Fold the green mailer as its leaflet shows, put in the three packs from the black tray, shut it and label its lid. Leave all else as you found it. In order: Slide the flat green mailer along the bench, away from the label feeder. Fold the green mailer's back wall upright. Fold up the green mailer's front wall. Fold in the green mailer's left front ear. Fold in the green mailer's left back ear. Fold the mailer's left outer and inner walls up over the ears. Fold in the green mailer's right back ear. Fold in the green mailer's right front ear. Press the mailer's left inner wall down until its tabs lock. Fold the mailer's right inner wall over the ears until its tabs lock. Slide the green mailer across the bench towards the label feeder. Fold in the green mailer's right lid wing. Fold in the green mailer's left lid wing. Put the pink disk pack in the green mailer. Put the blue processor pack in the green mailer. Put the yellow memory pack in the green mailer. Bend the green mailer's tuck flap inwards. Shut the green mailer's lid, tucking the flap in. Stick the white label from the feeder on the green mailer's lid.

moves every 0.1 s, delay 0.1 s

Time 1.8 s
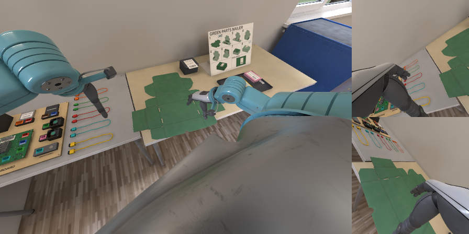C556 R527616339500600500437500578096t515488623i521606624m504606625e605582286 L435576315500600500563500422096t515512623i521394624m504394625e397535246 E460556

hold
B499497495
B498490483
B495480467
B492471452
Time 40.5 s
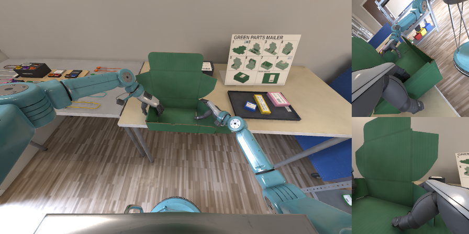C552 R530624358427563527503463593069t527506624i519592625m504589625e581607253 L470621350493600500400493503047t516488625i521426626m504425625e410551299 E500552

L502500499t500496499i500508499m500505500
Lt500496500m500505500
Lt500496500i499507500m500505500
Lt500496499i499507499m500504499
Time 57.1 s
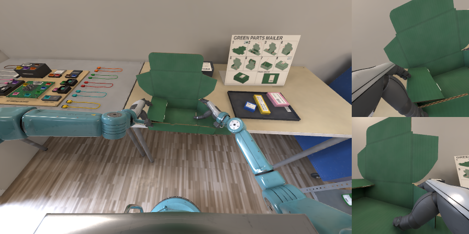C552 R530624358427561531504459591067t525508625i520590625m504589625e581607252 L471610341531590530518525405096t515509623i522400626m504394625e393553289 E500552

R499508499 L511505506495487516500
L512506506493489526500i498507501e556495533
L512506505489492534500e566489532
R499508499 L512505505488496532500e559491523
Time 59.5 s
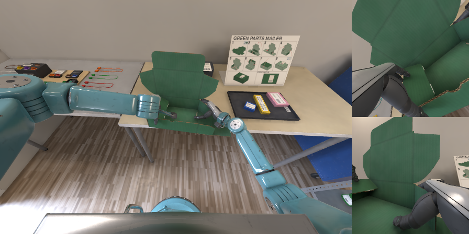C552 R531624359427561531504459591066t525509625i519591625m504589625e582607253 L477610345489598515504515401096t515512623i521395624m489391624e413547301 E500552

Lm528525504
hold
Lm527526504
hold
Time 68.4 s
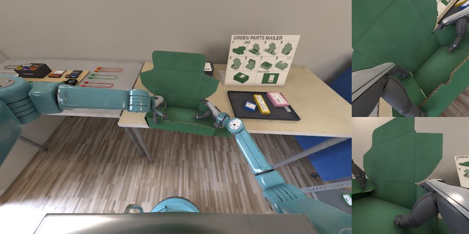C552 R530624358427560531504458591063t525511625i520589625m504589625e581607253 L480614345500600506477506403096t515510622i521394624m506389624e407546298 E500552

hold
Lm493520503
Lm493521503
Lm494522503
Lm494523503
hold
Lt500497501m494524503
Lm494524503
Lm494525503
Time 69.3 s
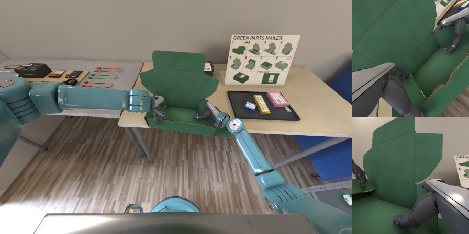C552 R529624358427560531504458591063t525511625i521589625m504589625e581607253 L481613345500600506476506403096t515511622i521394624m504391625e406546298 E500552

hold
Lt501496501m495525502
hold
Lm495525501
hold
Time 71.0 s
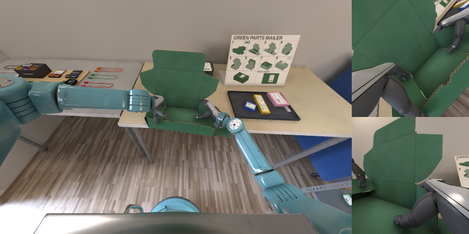C552 R529624358427560531504458591063t525511625i521589625m504589625e581607253 L481613345500600506476506403096t516511622i521394624m504395626e406546298 E500552

Lm496519502
Lm496518502
hold
R500507499500500498500 L492509498499495503500
R500507499498500498500 L493505495506494504500t501496500
R500508499497499498500 L495503495508494504500m495516501
R500508499497499499500 L497502496506495503500t500498500m496511500
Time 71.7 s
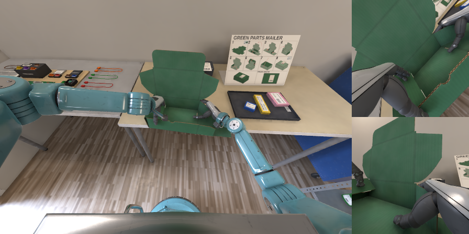C552 R529624358427561530504460592062t525512625i521589625m504589625e581607253 L480613344497599514478513403096t517509622i521394624m503403627e407548298 E500552

L497502498503497502500m497505500
L497503500500498501500m497500500
Rt490497500i500497500m500497500 L499504501496500501500t499500501m498497500
L500506502492503500500t499503501m498494499
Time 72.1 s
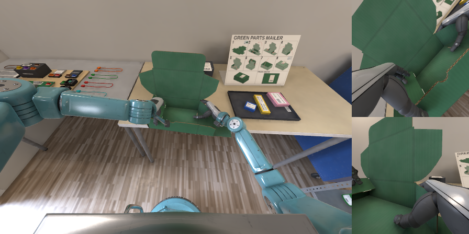C552 R529625358426561528504462593061t525512625i521588625m504589625e581607253 L480612343495598519480517404093t516508622i521394624m500407627e408548298 E500552

L500509503489504499500t499504500m500491499
L499511504487504499500t499503500m501491499
L497512503487503499500m501491500e500495501
L495513503489502498500m501493500e498496500
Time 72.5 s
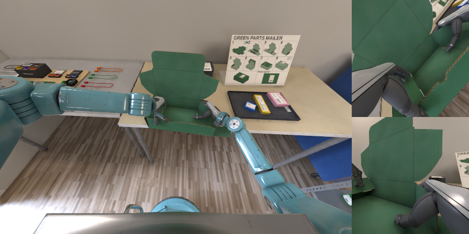C552 R529625358426561528504462593058t525513624i521587625m504586625e581607253 L481614344497600506473505404096t515513623i521394624m501399625e407546299 E500552

L494512503491500498500t500498501m502494501
R501506500
L494510502t499495502m500498502
Lt499494502
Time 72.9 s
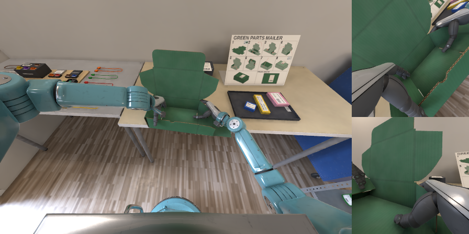C552 R529625358426561528504462593058t525513624i521587625m504586625e581607253 L481614344500600500471500404096t516516622i521394624m506391624e406545299 E500552

Lt499493502m497501502
L495505500499496500500m497502502
L494497496502493498500m496503501
L487492495503501498500t498497501m496504501
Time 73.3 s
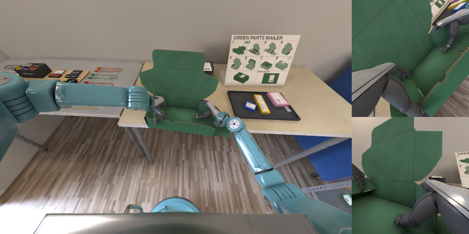C552 R529625358426561528504463593059t526513624i521587625m504586625e581607253 L480614343501600502474502404096t516511623i521394624m507389626e405545297 E500552

L480492494502517499500t499500500m495505501
L477497495502528499500t500502499m497504500e466487478
L478501496503533499500t501503499m498504500e471485479
L482503499503530498500m500503500e481485485
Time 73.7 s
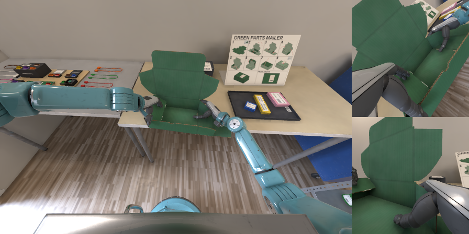C552 R530625358426561528504463593059t526512624i521586625m504586625e581607253 L473611341505600506449508414096t515510623i521394624m502393626e393541289 E500552

L487503502501523498500
L491502504500518499500m501502500
L492501504500517500500t500498501i500503501
L493501506501516500500t500488502i500510502m502506500e503493502
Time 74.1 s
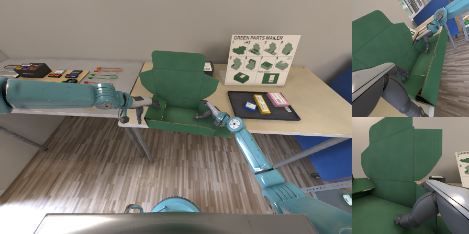C552 R529625358426561528504463593059t526512624i521586625m504586625e581607253 L468612342509599506423511437096t516512623i521394624m503394626e391533288 E500552

L495501508501515500500t500483501i500515501m501511500e498514499
L497502507500516499500i500513500m501512500e496528498
L497502507500517499500t499490499i500510499m500512500e498531498
L497502508501518499500t499489500i500511500m500502500e503530501
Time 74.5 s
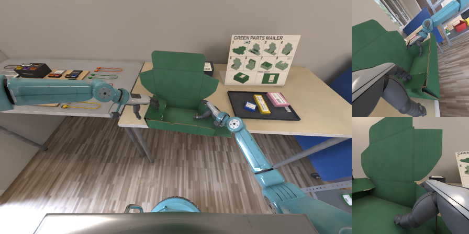C552 R529625358426561528504463593059t526512624i521586625m504586625e581607253 L466611345512599505411513456075t516496624i521410625m504402625e390542288 E500552

L498503511501523498500t500486500i500513500m500498500
L499504513501528497500t500504500i500497500m500508500
L501503512501528497500i500495500
L502502510501522498500t500509500i500494500m500507500
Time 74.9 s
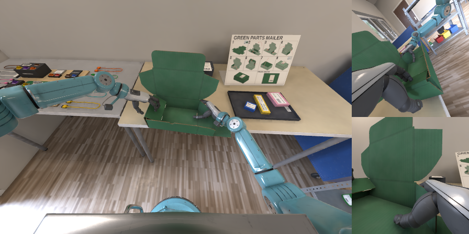C552 R529625358426561528504463593059t526512624i521586625m504586625e581607253 L466612349517598501402517490064t515489624i521414625m504407625e398552292 E500552

L503502505500512499500
Li499500500
Li500501500m500501500
hold
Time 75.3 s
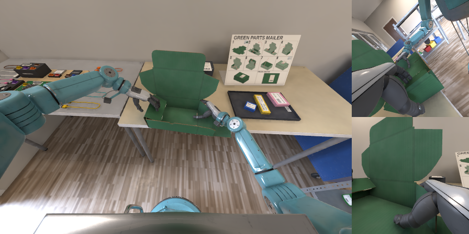C552 R530625358426561528504463593059t526512624i521586625m504586625e581607253 L467612350519598499402519505069t515495624i521410625m504411625e403554295 E500552

L501501501500501500500t500496500i500503500
L503500502500503499500t500490500i500509500m499500500
L506500503500504498500t500488500i500512500m500500501
L507500502500503498500t500489500i500499500m500499500
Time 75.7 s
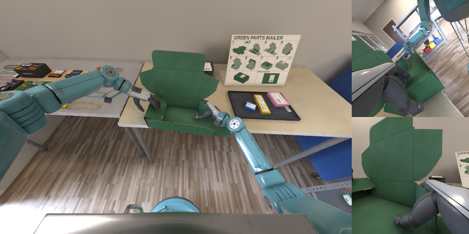C552 R530625358426561528504463593059t526512624i521586625m504586625e581607253 L468612351521598498403521508057t515487624i521418626m504411625e405555296 E500552

L506500501500502498500t500497500i500501500m500503500
L506500501i500501500
L506500500500501499500t500498500i500506500m500506500
L506500500500500499500i500505500m500505500
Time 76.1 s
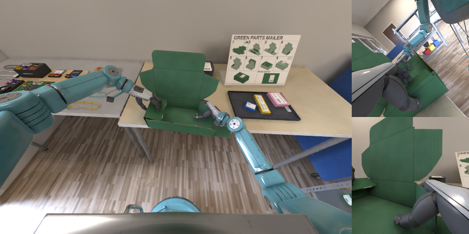C552 R529625358426561528504463593059t526512624i521586625m504586625e581607253 L471612351523597498403523511051t515483624i521420626m504414625e407556296 E500552

L506500500t500496499i500505499m500505499
L506501500t501494499i500504499m500504499
L505503500500500501500t501493499i500505500m500504500
L504504500500500504500t500492499i500505500m500503500
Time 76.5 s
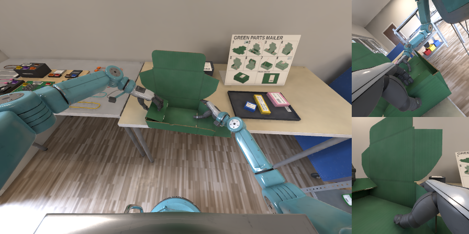C552 R530625358426561528504463593059t526512624i521586625m504586625e581607253 L473612351523597498403523510043t515480624i521424625m504420625e408556297 E500552

L503506500500500508500t500492499i500506500m500503500e505491504
L503507500501500509500t500490499i500506499m500503500e505490505
L503507500501501508500t501488498i500506499m500504500
L502507500500501505500t501487498i499506499
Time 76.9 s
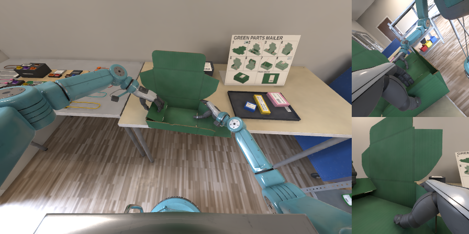C552 R530625358426561528504463593059t526512624i521586625m504586625e581607253 L473613351512599499401512511037t515479624i521428625m504424625e409552298 E500552

L502505500500500502500t501486497i499506499m500503499
Lt501485497i500506499
Li500507499
Lt501484497m500503500
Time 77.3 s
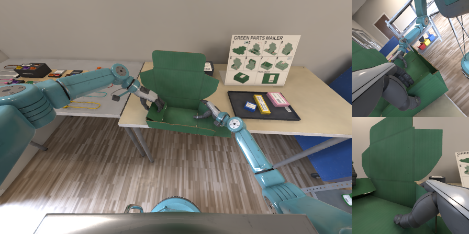C552 R530625358426561528504463593059t526512624i521586625m504586625e581607253 L473614351510599499401510510035t515478624i521429625m504426624e410552299 E500552

R502503497498502498500t491495500i500500501m500501500
R504495492492508497500t491490501i500504501m500505500 Lt501486497i500505499m500501500
R509489491486513497500t491485500i500509500m500510500 Lt501490498i500504499
R520487495483513495500t494485500i501510500m500510500 Lt501494499i500502500m500500499
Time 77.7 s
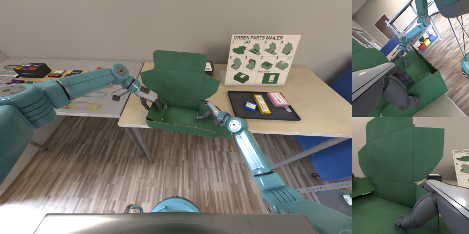C552 R531623356430566527512474596073t518504625i521592626m504592626e577609250 L473613351511599499401511511035t515476624i521429625m504425625e409552298 E500552

R529489497482509491500t497491499i501508499 Lt501496500i499501500m500501500
R534492491487498484500m500503500 Lt502497500m500501500
R532496482493489479500i500501500
R516500475496484477500
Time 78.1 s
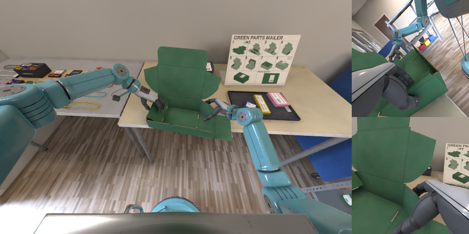C552 R545620351446583514509489599089t515495624i521600625m504598626e585606253 L473614351511599499401511511036t515477624i521428625m504424625e409552298 E500552

R497501474498483478500
R480502480500485480500i500499500
R467503488502489482500
R456505497504496485500 Lm500500501
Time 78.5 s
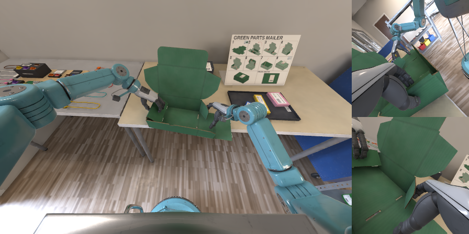C552 R539621342472596505486491599089t515495624i520600625m504598626e587604255 L473614351511599499401511511036t515477624i521428625m504424625e409552298 E500552

R451505505506504489500i501498500 Li500501500
R454504511507511492500
R462504515507513495500i501501500e466502513 Lt502497500m500501500
R472503515506512496500e480496516 Lt501498500m500501499
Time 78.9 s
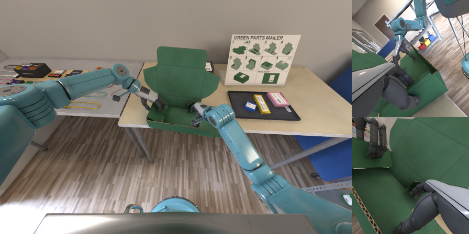C552 R522623346486598516496483599088t515495624i521598625m504598626e572606261 L473614351511599499401511511037t515477624i521427625m504424626e410552298 E500552

R485501510505510497500e493494514
R508498493501505500500m501501499e515497500 Li500501500
R531496479498501503500m501502499e534500486
R547497477496501504500e541500479 L500504499t501496499i500502500
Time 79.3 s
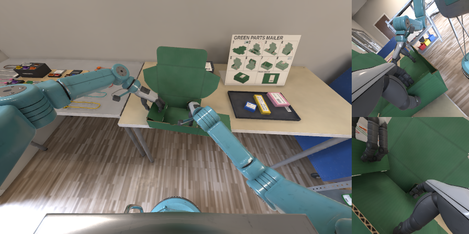C552 R524622344489597520505481598088t515495624i521598625m504599625e576605261 L473614351511599499401511511037t515478624i521427625m504424625e410552298 E500552

R553497482496503503500m500501500e541497477
R555495487501504502500m500499500e541494473
R551494488506504502500
R540496482507504501500
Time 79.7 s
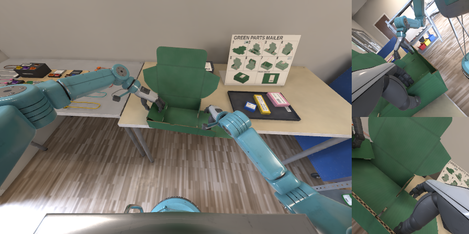C552 R546620338486597522511479597088t515495624i521598625m505599625e593603249 L473614351511599499401511510037t515477624i521427625m504424625e410552298 E500552

R525499475505505500500
R507502471504505499500
R492503472504504499500
R478502484505504499500
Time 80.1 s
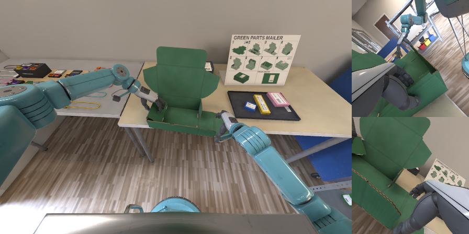C552 R550620326488595530517472595088t515495624i521598625m505598625e597604235 L473614351511599499401511510037t515477624i521427625m504424625e410552298 E500552

R473501501504504499500
R480500522502500499500
R488498536500495500500e494498535
R488498537497490501500
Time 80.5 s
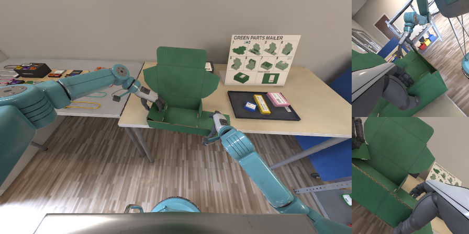C552 R542620333489594533517469593088t515494624i521598625m505598625e589607242 L473614351511599499401511510036t515477624i521427625m504424625e410552298 E500552

R482499531494488500500
R474500522493486500500t500501500
R467502516492486500500
R462505511491490500500
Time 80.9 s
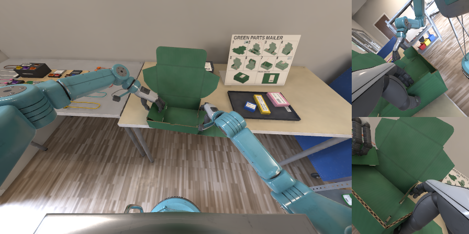C552 R532620343483596521498478598088t513495624i521598625m505598625e586604257 L473614351511599499401511510036t516477624i521427625m504424625e409552298 E500552

R459507507490495500500t502501501
R463507500490500499500t503500501i500501500
R469506494491503499500t504501501
R478505489494505500500t504500500 Lt500496499
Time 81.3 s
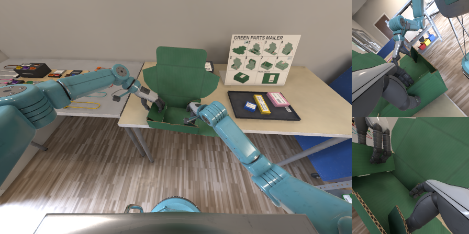C552 R516623343484598507495493600087t514496625i521599625m504598625e573603266 L473614351511599499401511510036t516477624i521427625m504424625e410552298 E500552

R490503489497505501500m499501501
R514498500501504501500t502498499
R537493508504504501500t502496499 Lt500496500
R553490502509506498500t501496499e538500483 Li500503499
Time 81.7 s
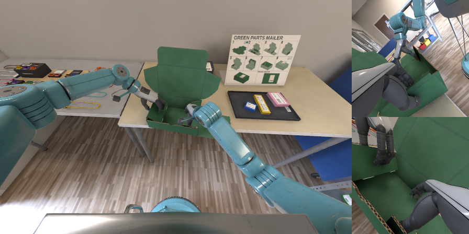C552 R521622343483598508502492600087t517497625i521599625m504599626e575604264 L473614351511599499401511511036t515477624i521427625m504424625e410552298 E500552

R553490491511507495500t500497500e539501475
R532494491507505496500t498499500e524501482 Li500502500
R510498497t498501500m501500499
R501500501 Lt501494499i500503500m500501500
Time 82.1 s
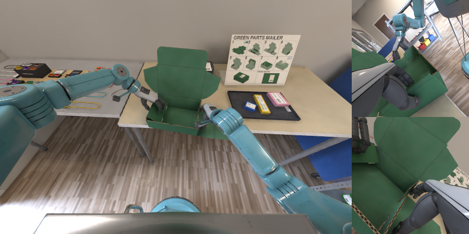C552 R535619340489597519508482598089t516494624i521599625m504599626e585604257 L473614351511599499401511510036t515477624i521428625m504424625e409552298 E500552

R500501501500500500500
hold
hold
hold
R501499500499500502500 Lt501495499
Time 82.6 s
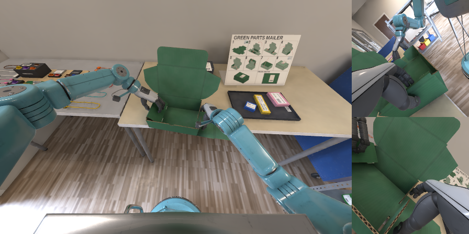C552 R535619340489597519508482598088t515495624i521599625m504599625e585604257 L473614351511599499401511511036t515477624i521428625m504424625e410552298 E500552

R508494497496498513500t500497500i500502500m500502500 L500501500t501496499
R514488494494496525500 L500500501t501496500
R514483494494496531500
R508480497496498532500 Lt501495499m500501500
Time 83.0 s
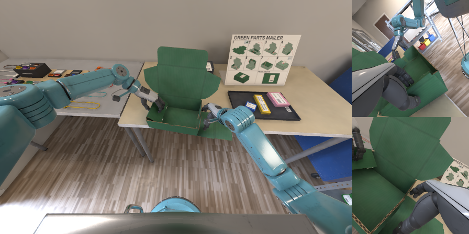C552 R538616338465593513508490599093t515492624i521601625m504600625e593603252 L473614351510599499401510511036t515477624i521428625m504425625e410552298 E500552

R502477500500498533500 Lt501496499
R498476502504498533500 Lt501497500i500502500
R494483503506498534500 Lt501498500i500501500
R490492504505498534500
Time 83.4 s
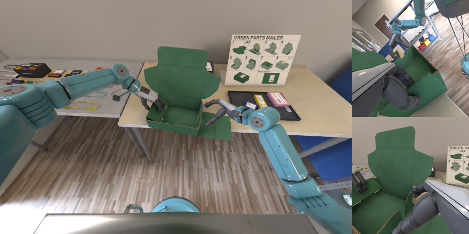C552 R537605339425565512509492599093t515492624i521601625m504601625e594604244 L473614351510599499401511511036t515477624i521428625m504425625e410552298 E500552

R486500504504499534500 Lt500498500m500500501
R484505504504500531500 Lt500499500
R488508503502500521500 L500500500500500498500i500501500m500500499
R493509502501500510500 L500500500499500496500t500501500i500499500m500500499
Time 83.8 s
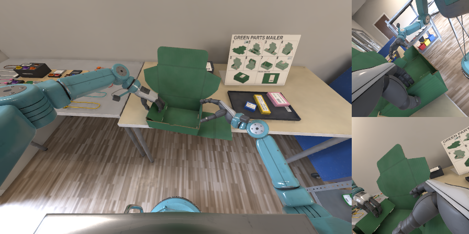C552 R531604340404524514512490599093t515492624i521601625m504601625e587608240 L473614351511599499401511511037t515478625i521428625m504425625e409552298 E500552

R497509501501500504500 L500500500499500494500t500501500i500498500m500498500
R498508500 L499499500499500492500t500501500
R499505500 L498498500499500490500m500501500
Rt500503500i500497500m500497500 L497498500499500489500
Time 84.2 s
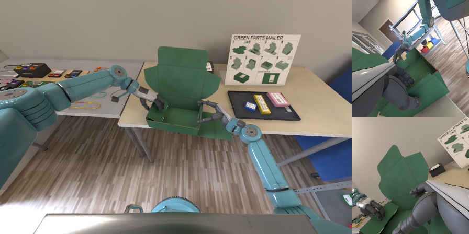C552 R529607341403519514513489599093t516492624i521601625m504601625e584609239 L473613351521598498403521510041t515480625i521426625m504423625e408556297 E500552

R500502500t499504501i500497501m500498501 L498499501
R499502500t499519503i500488502m500492501 L500500500500500498500m500502500
R500503500501500500500t499536501i499477502m500487500
R500503500t500543497i499473500m500484499 Lm500502500
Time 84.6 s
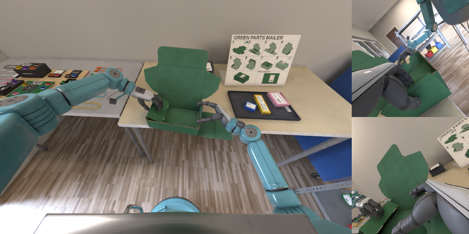C552 R529607341403519514512489599075t517504627i521591627m505596626e584610239 L473613351529596497405529510040t515481625i521426625m504425625e408558296 E500552

R500504500501499500500t500532494i499480498m499488499
Rt501517494i500489497m499491499
R500503499501500500500t500498499i500500499m499497500 Lt501499499m500502499
Rt498478502i501513500m499502500
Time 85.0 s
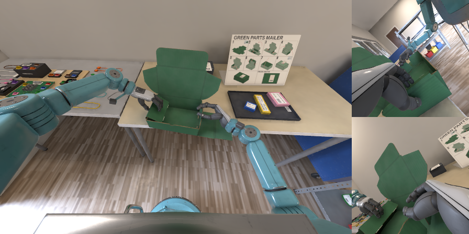C552 R529608341403518514512487598017t518542621i520566625m505582624e583610239 L473613351529596497405529510040t515481625i521426625m504425625e408558296 E500552

R500503500t498467503i501519500m499504501
Rt498470502i501515500m499504501 Lt501498500
Rt496475500
Rt494480498m498501500 Lm500501500
